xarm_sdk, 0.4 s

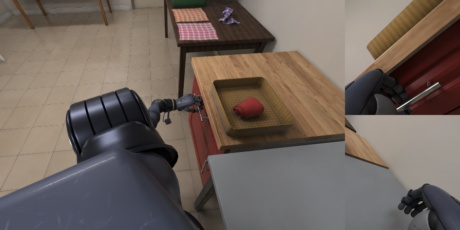R 437 -291 912, 42 14 -90, 85 28 44, 39, tips 15 20 124, 21 74 125, 4 74 125, -12 75 122, -28 77 109. L 471 490 690, 71 -22 -67, -64 20 -74, 14, tips 15 -33 124, 21 -60 125, 5 -63 125, -12 -64 122, -28 -61 109. Base. Head 62 52. Camera 85 66 1348, 29 54 -79, 88 -47 0
right.set_servo_cartesian([436.8, -290.9, 912.1, 153.8, 0.0, 108.0])
right.set_gripper_position(350)
right.move_thumb(14.8, 19.7, 124.3)
right.move_index(21.2, 74.2, 125.2)
right.move_middle(3.9, 74.3, 125.2)
right.move_ring(-12.4, 74.7, 121.8)
right.move_little(-27.7, 76.5, 109.5)
left.set_servo_cartesian([471.3, 489.6, 690.0, -132.2, 0.0, -107.4])
left.set_gripper_position(122)
left.move_thumb(15.1, -32.8, 124.0)
left.move_index(21.1, -60.4, 124.9)
left.move_middle(4.6, -62.7, 124.7)
left.move_ring(-12.4, -63.7, 122.0)
left.move_little(-28.0, -60.6, 109.4)
base.move(0.0, 0.0, 0.0)
head.move(62.0, 52.0)

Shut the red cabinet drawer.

right.set_servo_cartesian([436.8, -290.8, 912.1, 153.8, 0.0, 108.0])
right.move_thumb(14.9, 19.5, 124.3)
right.move_index(21.2, 74.2, 125.1)
right.move_middle(4.0, 74.3, 125.1)
right.move_ring(-12.4, 74.8, 121.7)
right.move_little(-27.7, 76.7, 109.4)
left.set_servo_cartesian([471.2, 489.4, 689.4, -132.2, -0.1, -107.4])
left.set_gripper_position(215)
left.move_thumb(15.0, -26.1, 124.0)
left.move_index(21.1, -67.4, 124.9)
left.move_middle(4.1, -67.4, 124.6)
left.move_ring(-12.4, -68.2, 122.0)
left.move_little(-28.0, -70.7, 109.4)
head.move(61.8, 51.9)
